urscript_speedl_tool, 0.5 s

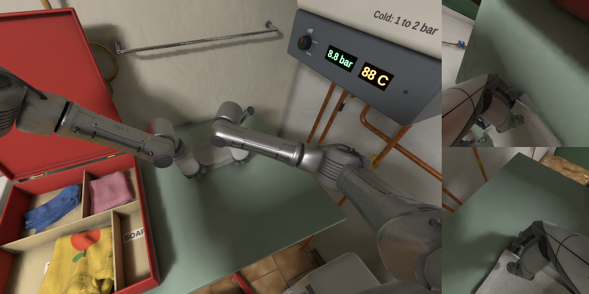R 72 609 565, -6 78 62, 43 59 -69, 21, tips 16 32 134, 25 69 135, 6 69 135, -11 69 131. L -106 611 490, 12 73 67, -53 -52 67, 21, tips 16 -32 134, 25 -69 135, 7 -69 135, -12 -69 131. Base. Head -12 46. Camera 646, 0 72 69, 100 0 0

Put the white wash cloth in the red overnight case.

speedl(in_tool([0.005, 0.039, -0.055, 0.00, 0.00, 0.00]), a=5) # right
rq_move(204) # right
set_thumb([0.000, 0.000, 0.000]) # right
set_index([0.000, 0.002, 0.000]) # right
set_middle([0.000, 0.002, 0.000]) # right
set_ring([0.000, 0.003, 0.000]) # right
speedl(in_tool([-0.011, -0.042, -0.051, 0.00, 0.00, 0.00]), a=5) # left
rq_move(205) # left
set_thumb([0.000, 0.002, 0.000]) # left
set_index([0.000, 0.000, 0.000]) # left
set_middle([0.000, -0.002, 0.000]) # left
set_ring([0.000, 0.000, 0.000]) # left
set_base([0.000, 0.000, 0.000])
set_head([0.00, 0.00])
